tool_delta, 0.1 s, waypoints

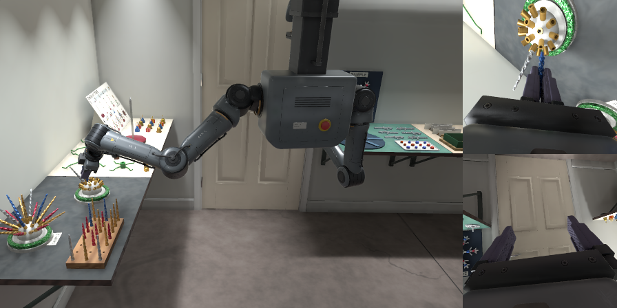R 377 683 1940, -23 63 74, -95 3 -32, 94. L -579 691 1388, -47 82 33, 26 49 -83, 10. Base. Camera 1594, 1 39 92, 100 -3 0

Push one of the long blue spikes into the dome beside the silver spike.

R499500500500501500500 L502497501500499500491
